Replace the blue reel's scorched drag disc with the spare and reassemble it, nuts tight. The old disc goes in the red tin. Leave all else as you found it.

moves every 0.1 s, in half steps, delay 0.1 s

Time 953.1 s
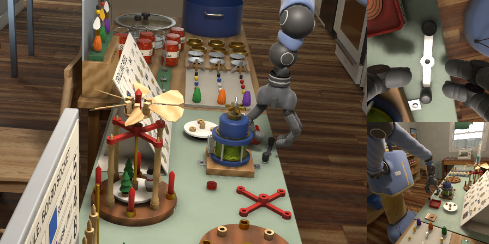C524 R576690647500600500595500470037t500469659i515529660m485529661e595552740

hold
R501496496
hold
R500498498
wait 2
R502512500
R501528502500498500500
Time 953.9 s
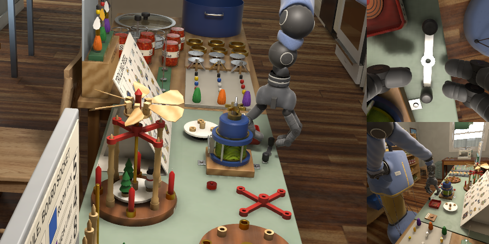C524 R576690647500600500595500470037t500469659i515529660m485529661e595552740

R500536500
R500534498
R502528499
R502520499e491512496
R502510499e497504497
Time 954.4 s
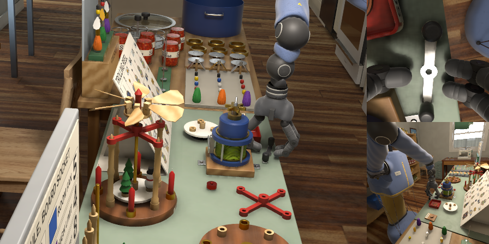C524 R576699647500600500596500471037t500469659i515529660m485529661e590558740

Re500504502
hold
hold
Rt500505500i500495500m500495500
Rm500494500
Rt500505500i500495500
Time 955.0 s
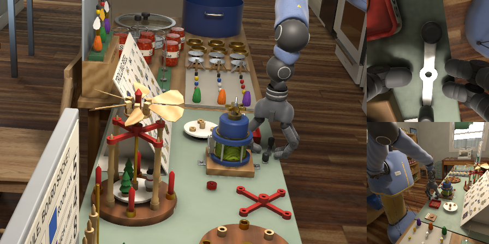C524 R576700647500600500596500471035t500471659i515528660m485528661e590559739

Ri500495500m500494500
Rt500502500i500495500m500494500
Rt500503500i500495500m500494500
Rt500504500i500495500m500494500
Rt500504500i500495500m500494500
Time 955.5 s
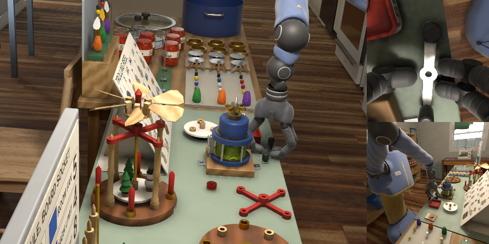C524 R576700647500600500596500471021t500476659i515520660m485519661e590559739

Rt500504499i500495499m500494499
Rt500504499i500495499m500494499
Rt500500499i500495500m500499500
Ri500500501
Rt500505497i500498498m500496497
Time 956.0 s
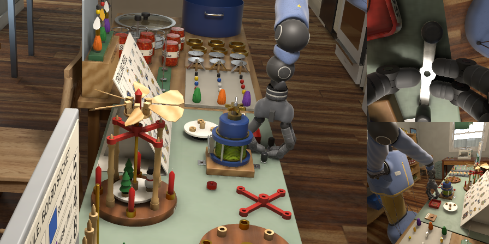C524 R576700647500600500596500471011t500480659i515514660m485513661e590559739

Rt500509495i500496496m500493496
Rt500512494i500493495m500491495
R502486499
R502470499t500512494i500492496m500490495
R500448498500498500500
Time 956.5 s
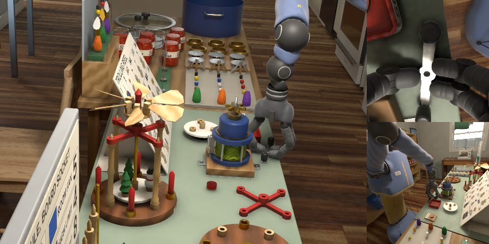C524 R576699647500600500596500471010t500480659i515513659m485513660e591558739

R499428496500494498500
R494412492502492499500e536446503
R486404488502490500500e540442498
R480404482500488500500e536448495
R474406479500488500500e532454490
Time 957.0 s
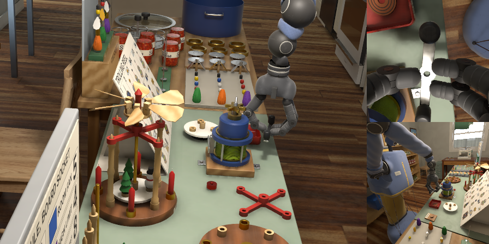C524 R574679646500600500597500476010t500480659i515513660m485513660e599546741

R465410477502488500500e526456480
R460412471502488500500e522460472
R453418465500490498500e515464465
R447424464500490500500e509468457
R440432460500488500500e501472449
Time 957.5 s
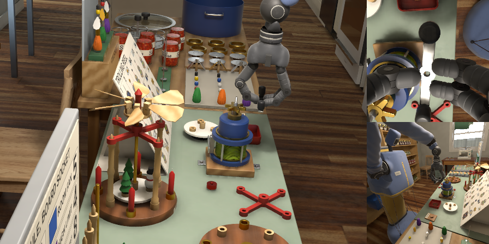C524 R564655639500600500599500487010t500480659i515513660m485513660e607533734

R439444457500488500500
R441464458501492502500
R449484464501496502500
R469506478
R488522489
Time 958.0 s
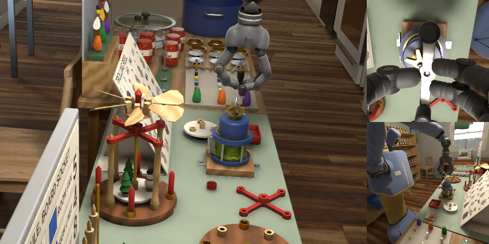C524 R547643629501600500600499496010t500480659i515513660m485513660e605528720

R499518496
hold
hold
hold
hold
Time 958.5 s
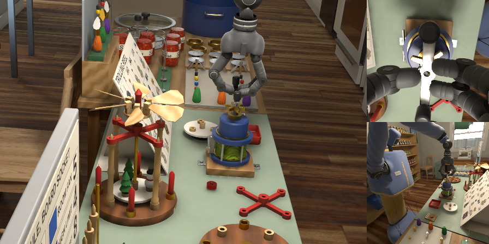C524 R546647628500600500600500496010t500480659i515513660m485513660e602530718

R502500499
R505502497
R505504497
R503508497
R502510499
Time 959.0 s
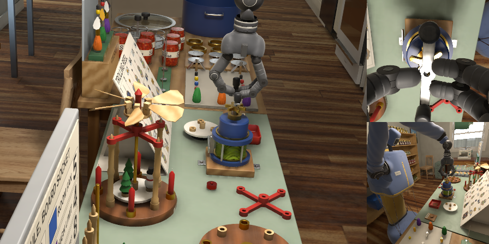C524 R546648628500600500600500496010t500480659i515513660m485513660e602531719

R502508499
R502508499
R503508497
R501508496
R500508498
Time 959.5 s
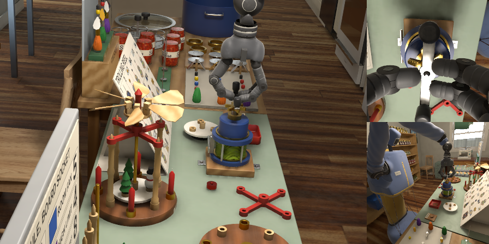C524 R546651628500600500600500496010t500480659i515513660m485513660e601533719

R502506499
R502502499
hold
hold
R500500498500498500500t500506497i500496498m500495498
Rt500500499i500499500m500499500
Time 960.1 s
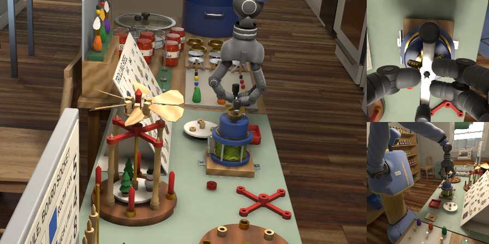C524 R546652628500600500600500496010t500480659i515513660m485513660e600533719

Rt500498500i500502500m500502500
R503496497t500497500i500503500m500503500
R503478497t500496500i500505500m500505500
R501456494500504500500t500492500i500510500m500511500
R493440478500518500500t500493500i500511501m500512500
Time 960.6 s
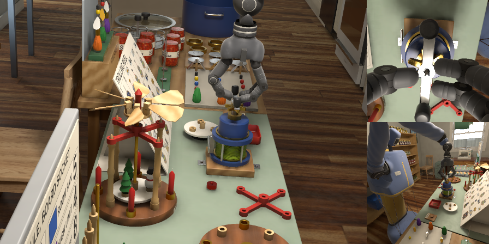C524 R546650628500600500600500496018t500477659i515517660m485517661e601533719

R486436459500536500500
R474456433500552500500i500505500e485500438
R467486417500562500500e468518424
R466522415500568500500e451540425
R468548424500570500500e454540428
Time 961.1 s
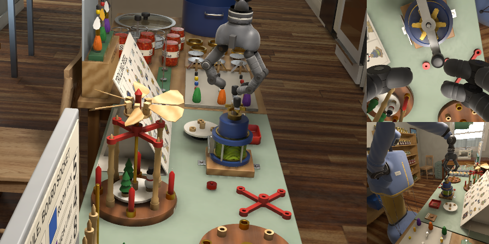C524 R539640613500600500589500454035t500470659i515528660m485527661e599531707

R475568436500568502500e460540438
R482576448500564502500e455554458
R487586462500550502500e449568473
R487592470500532502500e452570479
R491596477500516502500e458566485
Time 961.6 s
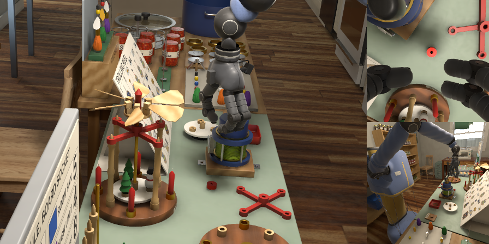C524 R533660598501600501551500414035t500470659i515528660m485528661e587544692

R496596483e462562488
R499594487e465560491
R500586492e470556495
R501568496e478546498
R500548498e484534500
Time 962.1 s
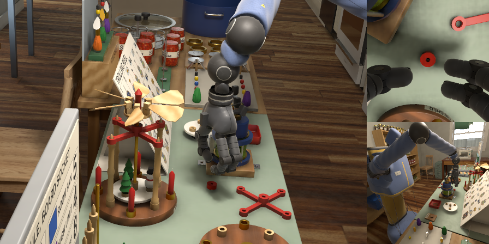C524 R532686595501600501547500412035t500470659i515528660m485528661e577560687

R502522499e491518502
hold
hold
hold
R500512500
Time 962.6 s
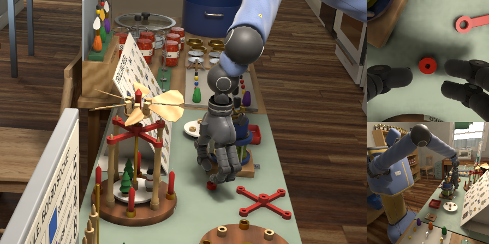C524 R532691595500600500547500412035t500470659i515528660m485528661e575564687

R498526501
R500534502
R502532500
R502528499
R500520498
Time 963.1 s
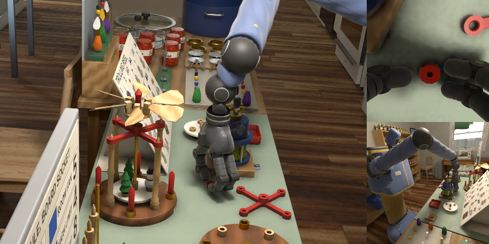C524 R531698596500600501547500412035t500470659i515528660m485528661e573569687

hold
R502502499
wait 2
Rt500507500i500496500m500496500
Rt500508500i500495500m500495500
Ri500495500m500495500
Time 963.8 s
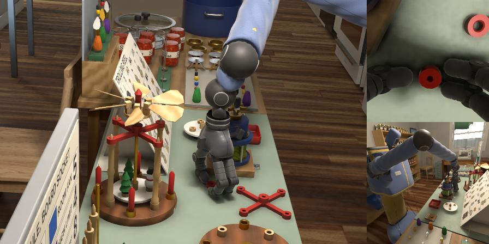C524 R531700596500600500547500412032t500472659i515527660m485527660e572571687

Ri500495500m500495500
Ri500495500m500495500
Rt500502500i500495500m500495500
Rt500503500i500495500m500495500
Rt500499500i500499500m500495500
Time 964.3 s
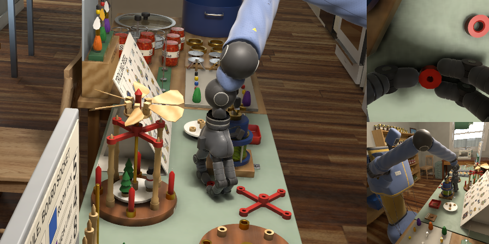C524 R531700596500600501547500412018t500479659i515519660m485519660e572571687

Rt500501498i500499499m500499499
Rt500504497i500497498m500498498
Rt500508496i500494497m500496497
Rt500508496m500495497
R502494499t500508497i500493498m500493498
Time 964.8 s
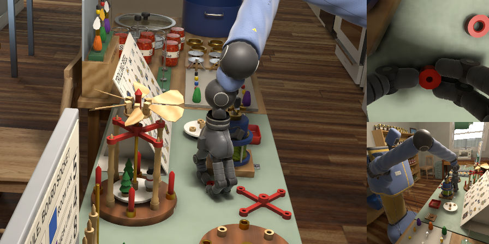C524 R531701596500600500547500412015t500480657i515517659m485517659e572571687

R502484499i500493497
R502468499e508482502
R503444497500502500500i500493497m500493497e514468503
R503420497500500500500e519458505
R507406498500488500500e528444503
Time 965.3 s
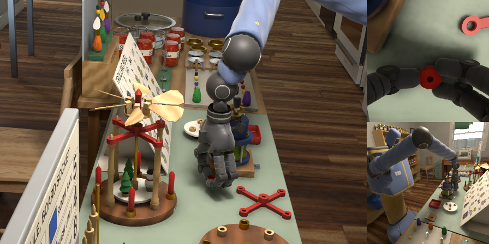C524 R531694595500600500547500411013t500481658i515517660m485516660e574566688

R511398497500474500500e535434501
R513394497500458500500e540426496
R516396500502444500500
R519396507502434499500
R521400516502432499500
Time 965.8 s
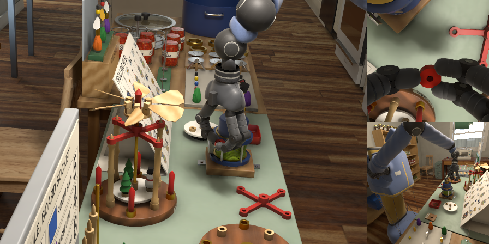C524 R534667595499600500571500430013t500481658i515517659m485516660e585547689

R521408530500430498500e558426517
R522418543500426498500
R519430556500426500500
R518446567502426500500
R518466575502426499500e551454544
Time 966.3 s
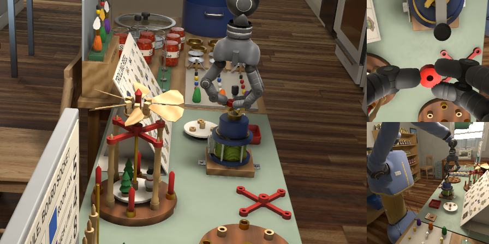C524 R539643605499600500600500490013t500481658i515517659m485516660e601527695

R518484577502428499500e546464547
R520506573500430498500e537476549
R522526566500436500500
R516538541502460500500
R508538517
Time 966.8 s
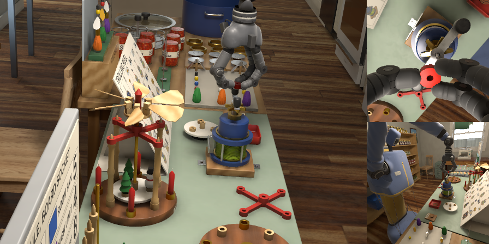C524 R544642625500600499584501554013t500481658i515517659m485516660e613518709

R504524499
R503508497500500500500
hold
hold
R500496498
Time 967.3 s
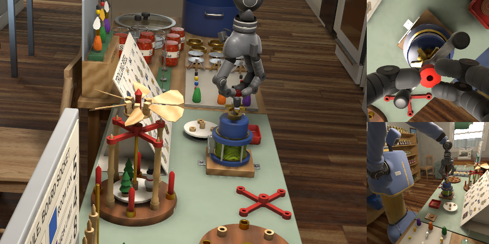C524 R546648628500600500581500559013t500481658i515517659m485516660e612519710

hold
R499500498
R499502498
R500504498
R502508499
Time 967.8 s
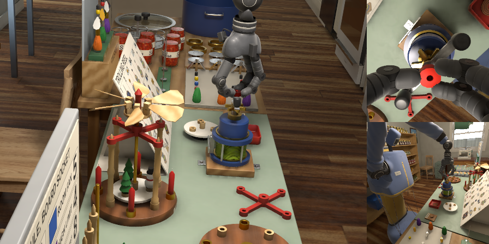C524 R545648628500600500581500559013t500481658i515517659m485516660e611520710

R502510499
R500510498
hold
hold
hold
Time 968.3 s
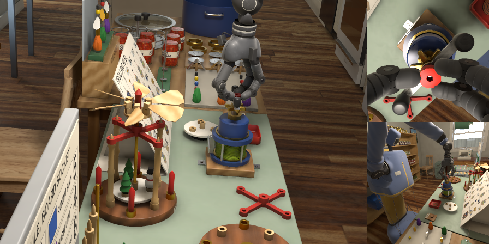C524 R545650628500600500581500559013t500481658i515516659m485515659e610521710

R500498500500538500500
R500498500500576500500
R500498500500588500500e476528521
R500498500500590500500
R500498500500590500500e479528519
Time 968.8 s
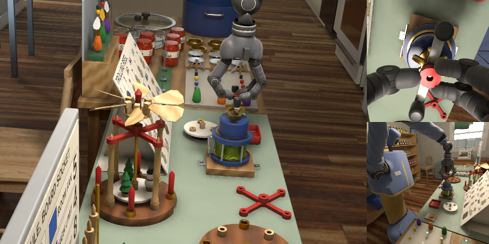C524 R545650628500600500599500510013t500481658i515516659m485516659e607525713

R502498500500590500500
R502498500500590500500e479528519
R502498500500584500500
R502498499500552500500
hold
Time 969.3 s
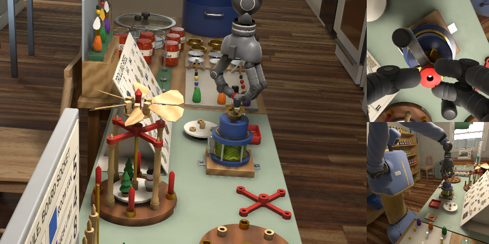C524 R545650628500600500577500436013t500481658i515517659m485516660e602531719

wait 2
Rt500504498i500497499m500497499
Rt500501500i500499500m500499500
R502500500t500499500i500501500m500501500
R502500500500498500500t500497500i500503500m500503500
R502500499502486500500t500496500i500504500m500504500
R505500497502472500500t500492501i500508500m500509500e506490491
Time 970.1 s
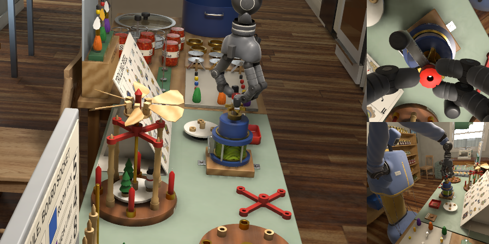C524 R545650628500600500575499434016t500479659i515518660m485518660e601532719

R507500496500464500500t500486500i500517500m500519500
R508498494500464500500t500485507i500522513m500524513
R508498494500464500500t500479517i500523518m500523518
R507498496500464500500
R507498498500464500500i500507506m500506506e509488496
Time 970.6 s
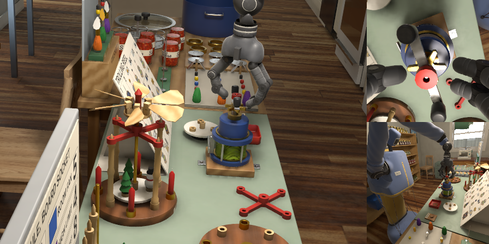C524 R546651628500600500592500460063t500459668i515544672m485545672e603530717

R509496498500464502500
R509494498500466502500
R508494500500466500500t500498500
R508492500500464500500
R508490500502464500500t500499500
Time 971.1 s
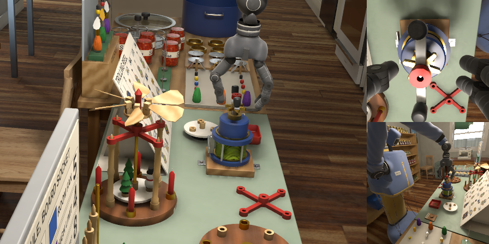C524 R548650628500600500600500493079t500449676i515551678m485551678e606526717

R508488502502464500500
R506488501500466500500e514486495
R505490503500466500500
R507490504500464500500
R505492505500464500500
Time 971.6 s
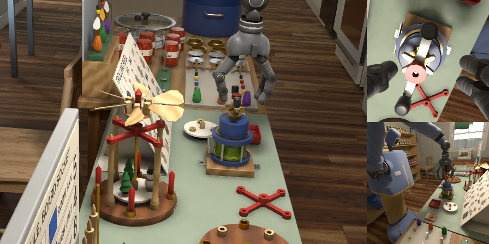C524 R550648629500600500596500526080t500448676i515551678m485551678e610522716

R504494507500466500500
R508496508500466500500
R511496513502466500500e516488504
R507494531502480500500e519490515
R505494545500494500500e517496531
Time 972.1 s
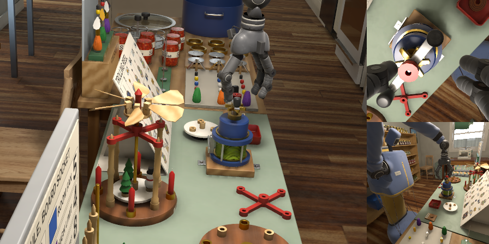C524 R551647632500600500582500557080t500448676i515551678m485551678e614519717

R517496546
R535498534t500504500
R546498506t500505500
R549498479t500505500
R539498454t500504500
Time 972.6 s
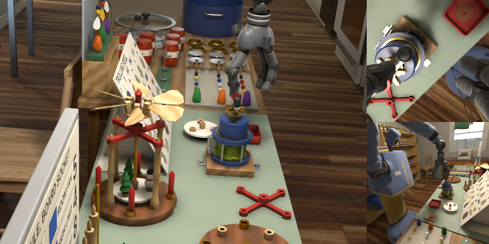C524 R556646642499600500581501559081t500447676i515551678m485551678e619517726

R518498445t500499500
R490500452t500496501e481502460
R467500467t500495501
R457498491t500494501
R455498515t500492500
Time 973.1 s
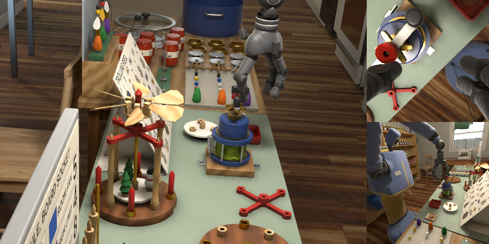C524 R559646631500600500580500560074t500454677i515551678m485551678e617517717

R465498541t500495500
R485498550
R514496543t500503500
R536496528t500504500
R545496503t500504499e515492514
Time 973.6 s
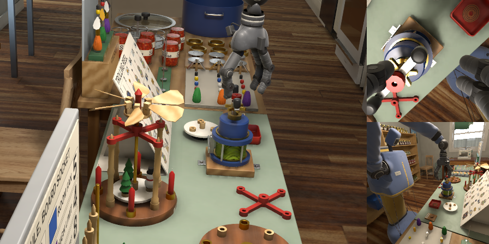C524 R552646640500600499580500560085t500443677i515551678m485551678e617518723

R547498479t500505499e509492496
R537498454t500504500
R519498443t500499500
R490500450
R468500465t500495500
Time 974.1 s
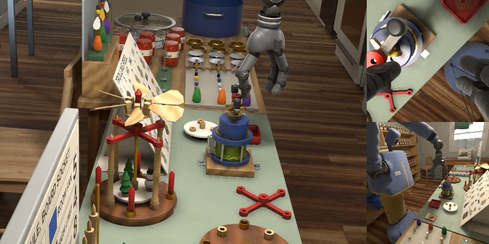C524 R562646635499600500581501559075t500453676i515551678m485551678e619516721

R455500491t500494501
R455498513t500493501
R471498517
R492498508
Rt500502500
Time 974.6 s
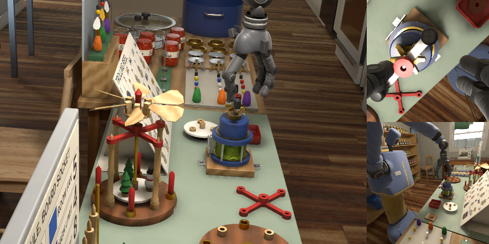C524 R552646633500600500580500560084t500444677i515551678m485551678e615519718

Rt500503500
R502498500t500504500
R497498520t500505500e506498510
R496498538t500506500
R514496541
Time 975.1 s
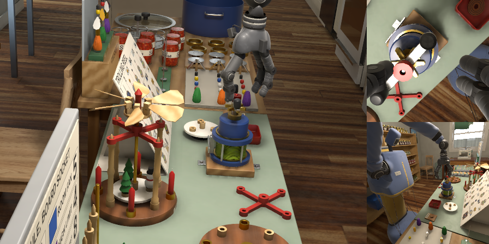C524 R552646635500600500581500559084t500444677i515551678m485551678e616518718

R535496534t500507499
R546496508t500507499
R549498479t500506499
R536498456t500502500
R516498446t500499500e487498464
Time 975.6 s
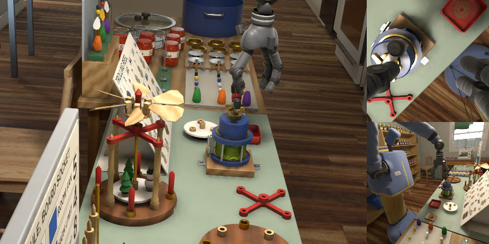C524 R559646640499600500581501559076t500452676i515551678m485551678e620517725

R489500454t500497501
R469498467t500494501
R458498493t500493501
R454498517t500492501
R465498541t500495500
